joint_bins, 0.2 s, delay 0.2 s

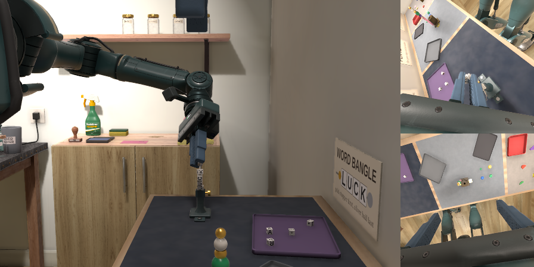R joints 131 38 -101 103 -56 97 -116, 391 -144 1059, 0 0 -100, 0 -100 0, 110. L joints 66 87 -80 99 135 -72 -152, 373 347 828, 1 -73 -69, -50 59 -63, 10. Torso joints 278. Base. Camera 410 -530 1008, -3 99 -14, 100 3 0

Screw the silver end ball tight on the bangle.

128 128 128 128 128 128 128 255 128 128 128 128 128 128 139 58 128 128 128 128
